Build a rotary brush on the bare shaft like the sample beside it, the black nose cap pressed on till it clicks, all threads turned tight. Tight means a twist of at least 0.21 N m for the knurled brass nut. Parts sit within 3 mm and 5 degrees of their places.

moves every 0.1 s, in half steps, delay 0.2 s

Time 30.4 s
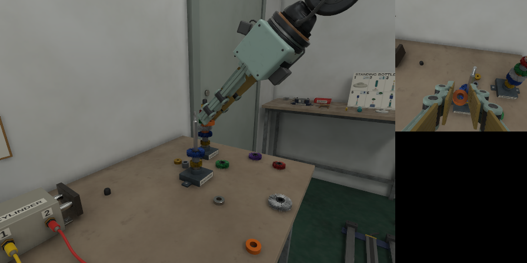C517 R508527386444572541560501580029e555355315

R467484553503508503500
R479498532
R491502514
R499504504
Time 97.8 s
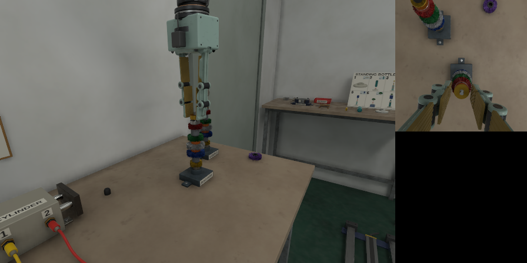C517 R497528402500600500578500437040e523362321

R500500500500422500500
R500500500500426500500
R500500500500452500500
hold
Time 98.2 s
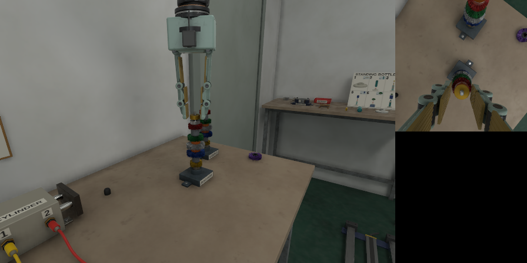C517 R497528402500600500600500492040e524362321

hold
R501498498500502500461
R500500500
hold
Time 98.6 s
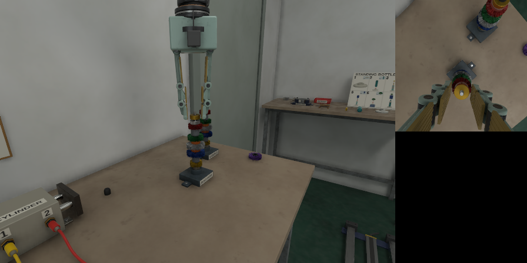C517 R497528402500600500600500506040e524362321

hold
hold
hold
R499500502500502500500
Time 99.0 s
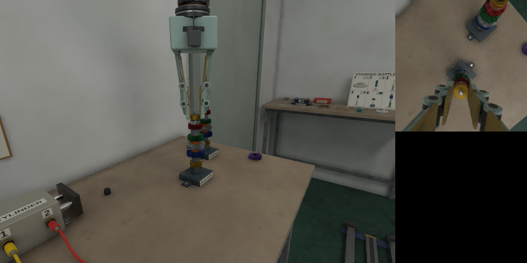C517 R497528402500600500600500506028e524362321

R499500502500530500500
R497500500500562500500
R497500500500576500500
R497500500500580500500
R499500502500580500500
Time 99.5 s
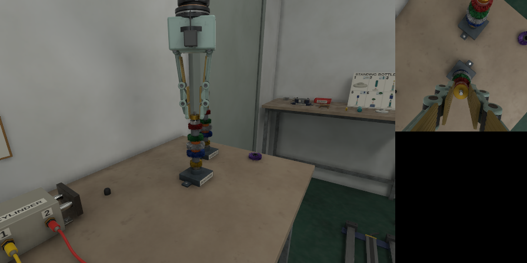C517 R497528402500600500600500490028e524362321

R497500500500580500500
R497500500500580500500
R497500500500580500500
R497500500500580500500
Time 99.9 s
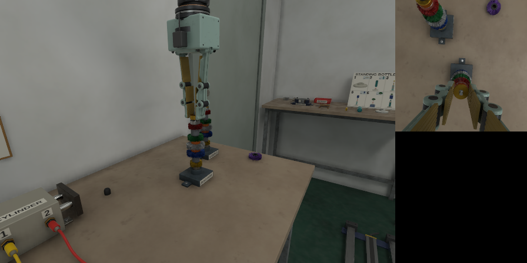C517 R497528402500600500571500430028e524362321

R497500500500580500500
R497500500500580500500
R499500502500580503500
R499500502500580503500
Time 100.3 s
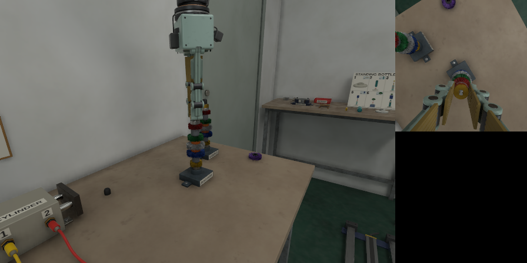C517 R497528402501600500525500403028e523362321

R499500502500580500500
R497500500500580500500
R497500500500580500500
R499500502502580501500
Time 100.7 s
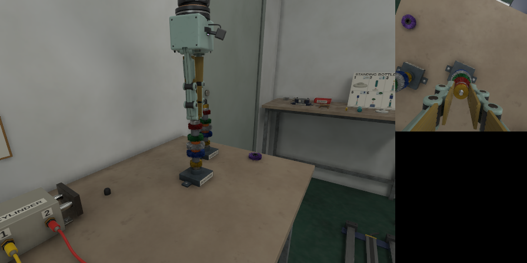C517 R497528402500600500465500406028e524362321

R499500502500578500500
R499500502500578500500
R499500502500578500500
R499500502502578501500
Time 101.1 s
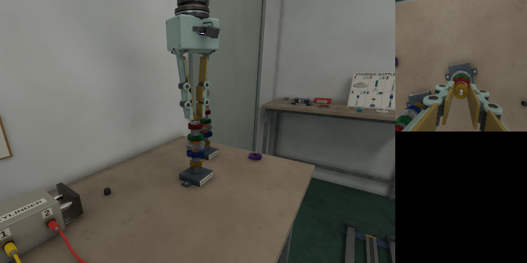C517 R497528402500600500413500450028e523362321

R499500502502578501500
R499500502502578501500
R499500502500580500500
R499500502500578500500
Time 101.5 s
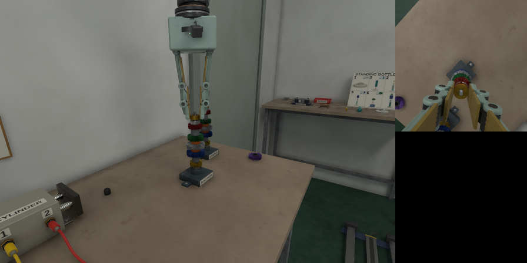C517 R497528402500600500400500508028e524362321

R499500502502578501500
R499500502502578501500
R499500502500578500500
R499500502502578501500
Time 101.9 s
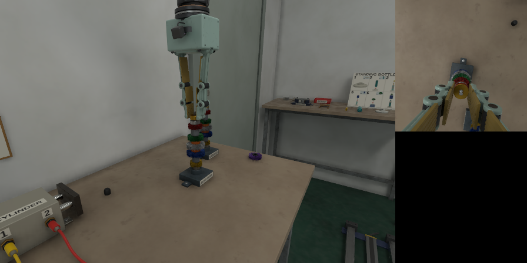C517 R497528402500600500423500564028e524362321

R499500502502578501500
R499500502500578500500
R499500502500578500500
R499500502502578501500
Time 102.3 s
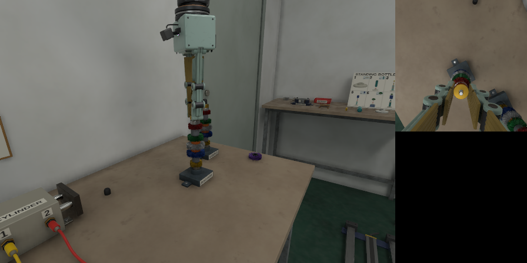C517 R497528402500600500473500596028e524362321

R499500502502580501500
R499500502500578500500
R499500502500578500500
R499500502502578501500
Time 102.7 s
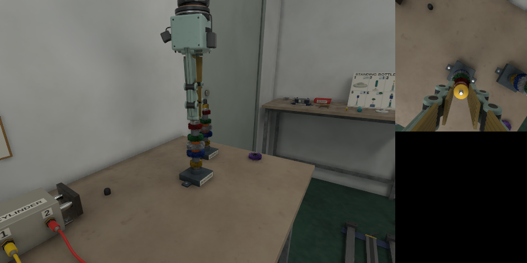C517 R497528402500600500534500594028e524362321

R499500502502570501500
R499500502500542500500
hold
hold
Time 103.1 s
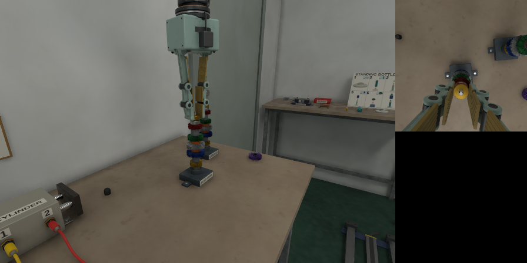C517 R497528402500600500576500565028e524362321

R499500502502498501512
hold
hold
hold
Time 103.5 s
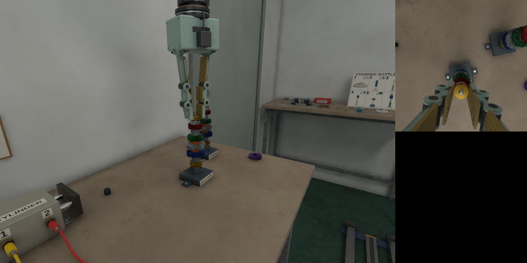C517 R497528402500600499583500555028e524363321

hold
R500500500500480500500
R500500500501446498500
R500500500501426498500
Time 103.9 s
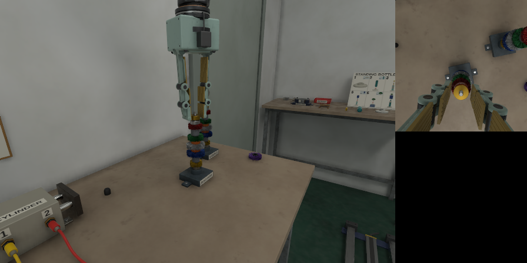C517 R497528402500600500583500556040e524362321

R498500499500422500500
R500500500500422500500
R500500500500422500500
R500500500500422500500
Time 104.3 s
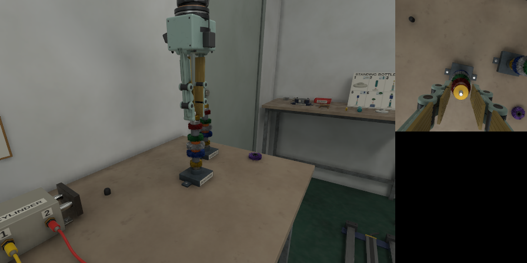C517 R497528402500600500553500585040e523362321

R500500500500422500500
R500500500500422500500
R500500500500422500500
R500500500500422500500
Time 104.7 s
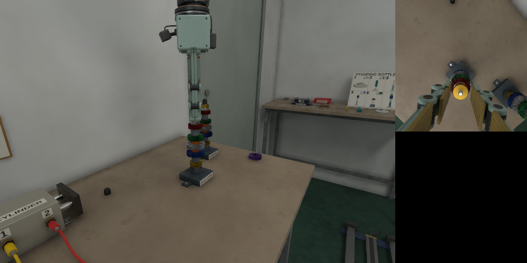C517 R497529402500600500487500599040e524362321

R500500500498422499500
R500500500500422500500
R500502500500422500500
R501500498500422500500
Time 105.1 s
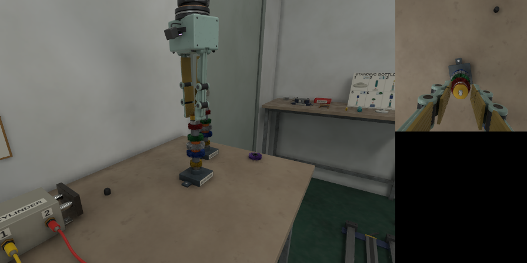C517 R497528402500600500433500574040e524362321

R500500500500422500500
R500500500500422500500
R500500500500422500500
R500500500500422500500
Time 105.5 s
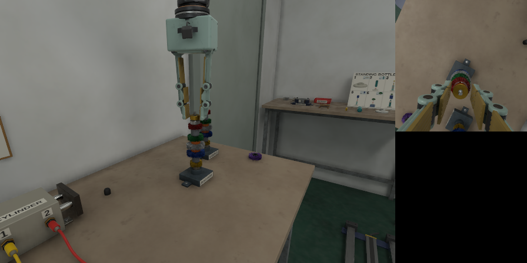C517 R497529402500600500402500522040e524362321

R500500500501422498500
R500500500501422498500
R500500500500422500500
R502500501500422500500
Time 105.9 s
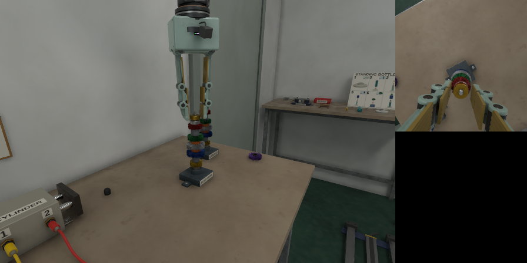C517 R497529402500600500407500462040e524362321

R500500500500422500500
R498500499500422500500
R500500500500422500500
R500500500500422500500
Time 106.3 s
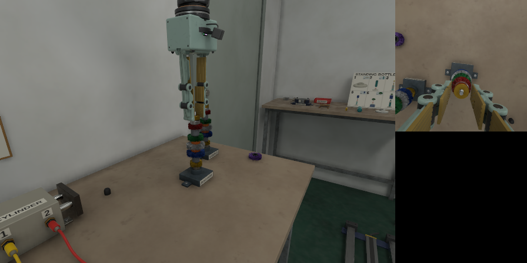C517 R497529402500600500446500416040e524362321

R500500500500422500500
R500500500500422500500
R500500500500422500500
R500500500500422500500
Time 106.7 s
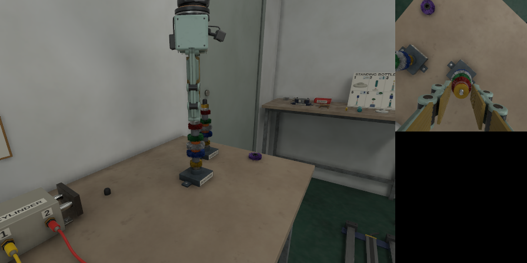C517 R497529402500600500504500400040e524362321

R500500500500422500500
R500500500500422500500
R500500500500422500500
R500500500500422500500
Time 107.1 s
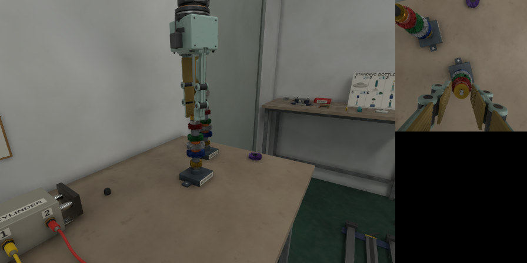C517 R497529402500600500560500420040e524362321

R500500500500422500500
R500500500500422500500
R500500500500424500500
R500500500500450500500
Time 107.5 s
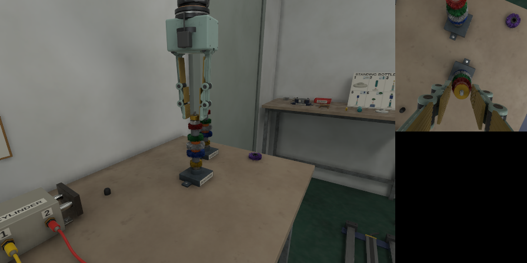C517 R497529402500600500595500469040e524363321

R500500500500482500500
hold
R500500500500500500460
hold
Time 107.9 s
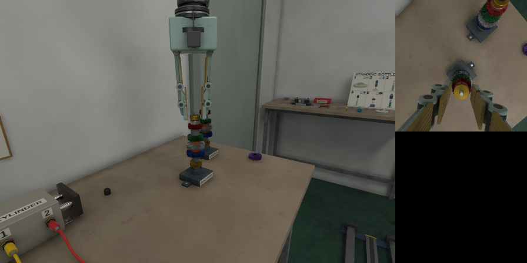C517 R497529402500600500600500507040e524363321

hold
hold
hold
hold
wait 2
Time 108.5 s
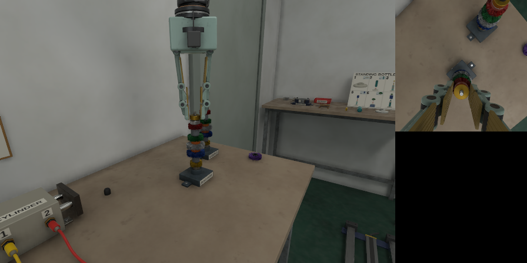C517 R497529402500600500600500507029e524363321

R499500502500502500500
R499500502500528500500
R499500502500560500500
R497500500500576500500
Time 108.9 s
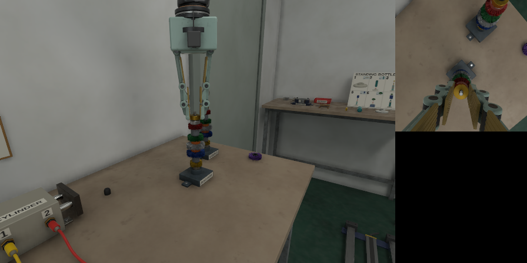C517 R497529402500600500600500503028e524363321

R497500500500580500500
R497500500500580500500
R499500502500580500500
R499500502500580500500
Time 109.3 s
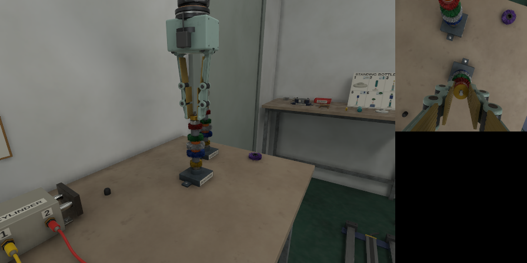C517 R497529402500600500586500448028e524363321

R497500500500580500500
R497500500500578500500
R497500500500578500500
R497500500500580500500
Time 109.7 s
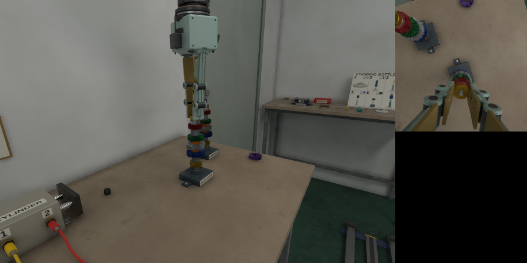C517 R497529402500600500541500409028e524362321

R497500500500580500500
R499500502500580500500
R499500502502580501500
R499500502502580501500
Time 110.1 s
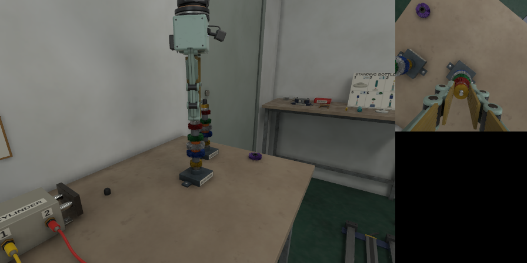C517 R497529402500600500489500401028e523363321

R497500500500580500500
R497500500500580500500
R499500502502578501500
R499500502502580501500
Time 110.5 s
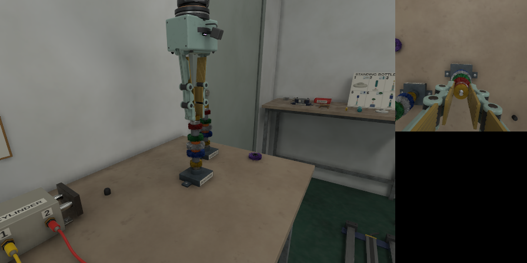C517 R497529402500600500428500430028e523363321

R499500502500580500500
R499500502500578500500
R499500502500580500500
R499500502500580500500
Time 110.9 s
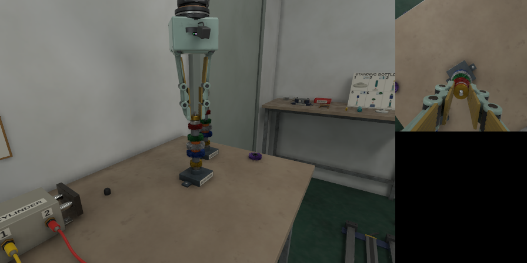C517 R497529402500600500403500476028e523363321

R499500502502578501500
R499500502502578501500
R499500502500578500500
R499500502500578500500
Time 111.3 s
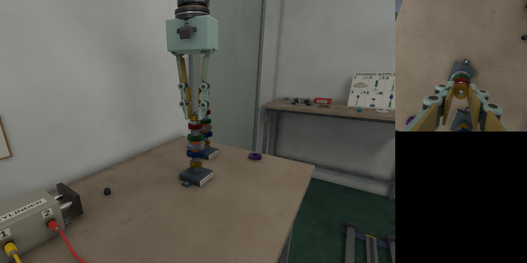C517 R497529402500600500410500544028e524363321

R499500502500580500500
R499500502500578500500
R499500502500578500500
R499500502500578500500
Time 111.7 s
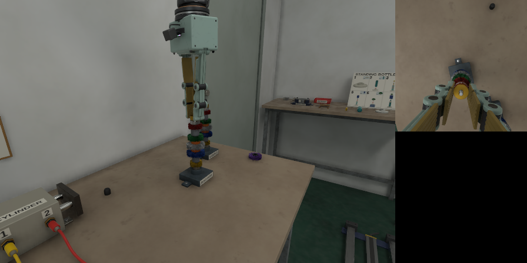C517 R497529402500600500445500584028e523363321

R499500502500578500500
R499500502502578501500
R499500502502578501500
R499500502500578500500
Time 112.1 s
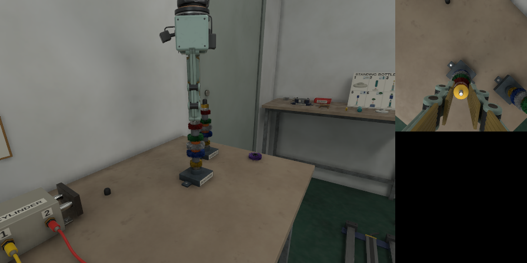C517 R497529402500600500502500600028e523363321

R499500502500578500500
R499500502500578500500
R499500502502574501500
R499500502502546501500
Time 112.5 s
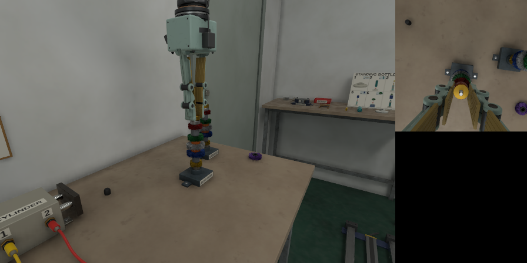C517 R497529402500600499565500576028e523363321

hold
hold
hold
R499500502500498500512
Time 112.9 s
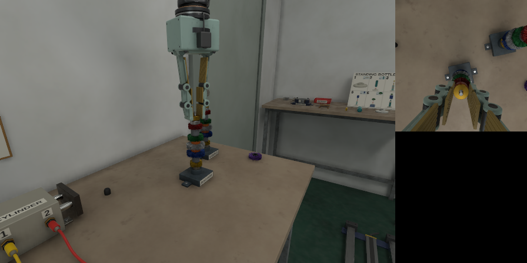C517 R497529402500600500584500555028e524363321

hold
hold
hold
hold
hold
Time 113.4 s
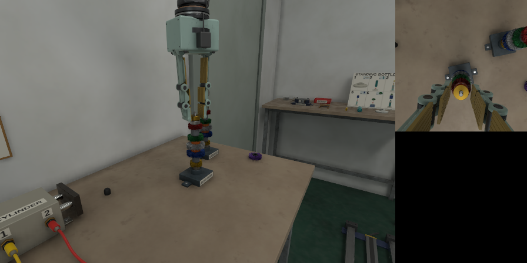C517 R497529402500600500583500555040e523363321

R500500500500482500500
R500500500500450500500
R500500500500428500500
R500500500500422500500
R500500500500422500500
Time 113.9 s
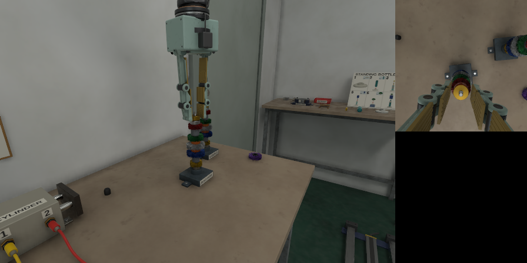C517 R497529402500600500572500570040e523363321

R500500500500422500500
R500500500500422500500
R500500500500422500500
R500500500500420500500
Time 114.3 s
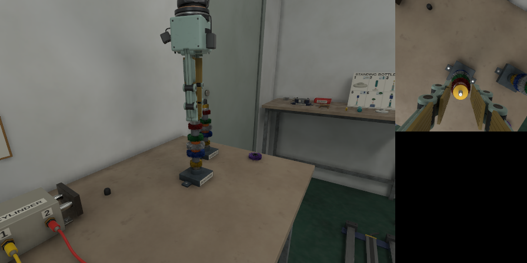C517 R497529402500600500519500598040e523363321

R500500500500422500500
R500500500500422500500
R500500500500422500500
R500500500500422500500
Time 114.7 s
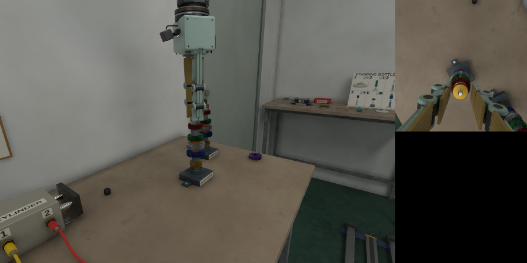C517 R497529402500600500459500591040e523363321

R500500500500422500500
R500500500500422500500
R500500500500422500500
R500500500500422500500
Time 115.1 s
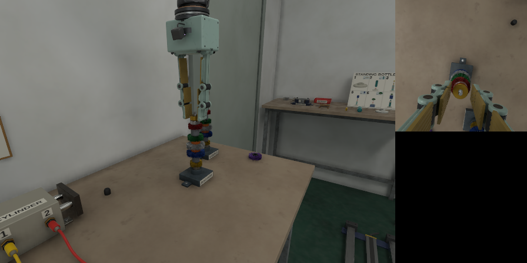C517 R497529402500600500414500552040e523363321

R500500500500422500500
R500500500500422500500
R500500500500422500500
R500500500500422500500
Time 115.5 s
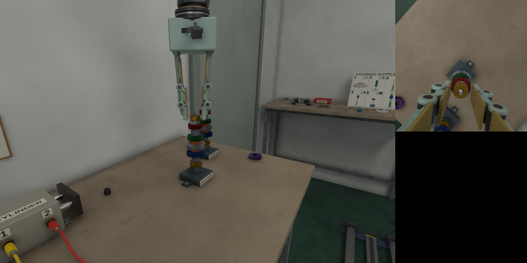C517 R497529402500600500400500501040e524363321

R500500500500422500500
R500500500500422500500
R500500500500422500500
R500500500501422498500
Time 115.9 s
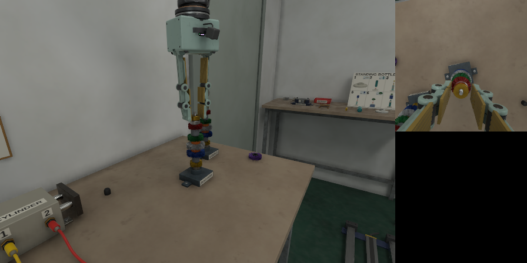C517 R497529402500600500422500437040e524363321

R500500500501422498500
R498500499500422500500
R500500500500422500500
R500500500500422500500
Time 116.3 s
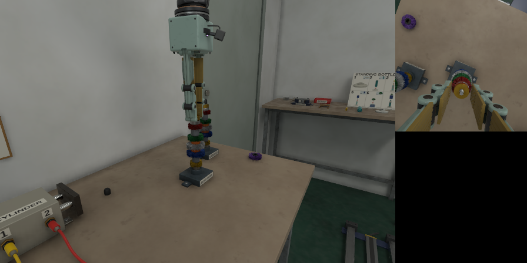C517 R497529402500600500464500407040e523363321

R500500500500422500500
R500500500500422500500
R500500500500422500500
R500500500500422500500
